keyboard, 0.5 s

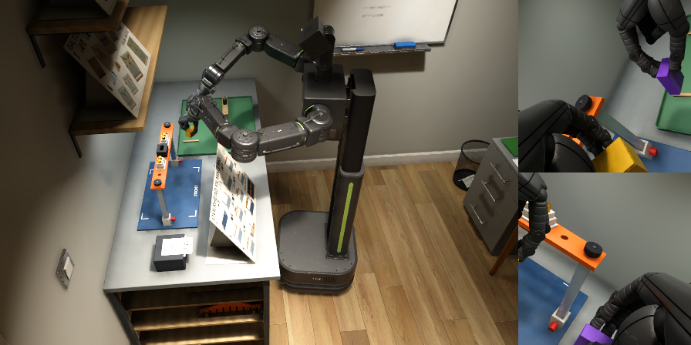R -305 1135 1567, 1 97 -24, -100 -1 -7, 10, tips 13 28 104, 20 51 106, 6 51 105, -9 36 47, -18 35 43. L -310 1123 1438, 0 100 0, 85 0 -53, 25, tips 13 -19 104, 20 -56 106, 6 -56 105, -8 -35 47, -18 -35 42. Base. Camera 1386, -1 69 72, 100 2 0

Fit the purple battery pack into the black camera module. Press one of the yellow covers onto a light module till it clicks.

R> s3 x10 L> s2 x15 B -11 109 7.5
